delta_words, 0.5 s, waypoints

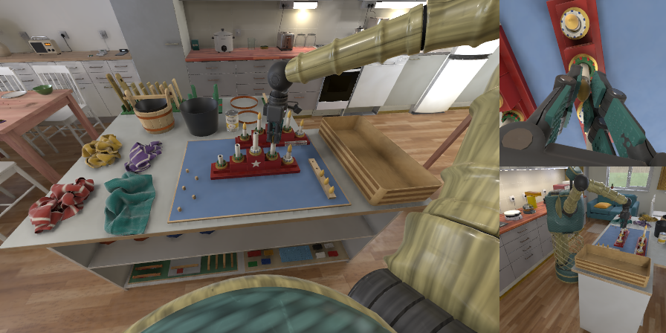R 99 409 613, 0 100 1, -38 1 -93, 14. Base. Head -20 43. Camera 592, 0 68 73, 100 0 0

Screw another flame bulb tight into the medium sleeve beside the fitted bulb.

R down 2 near 1 cw 67 close 4 B500500500
